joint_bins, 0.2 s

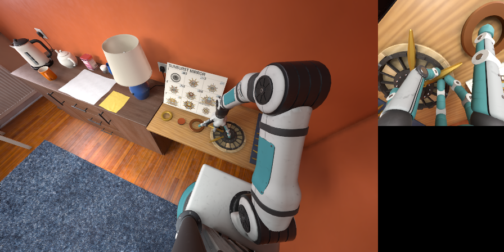R joints -29 35 115 0 30 27, 477 228 53, 0 0 -100, 100 2 0, 15, tips 0 -15 147, 103 -34 137, 9 12 147, -9 12 147, -102 -33 138. Torso joints 710. Base. Camera 3 215 830, 46 20 -87, 40 -91 0

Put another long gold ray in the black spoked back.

129 129 129 131 124 121 0 128 128 128 128 128 128 128 128 128 128 128 128 128 128 128 128 128 128 128
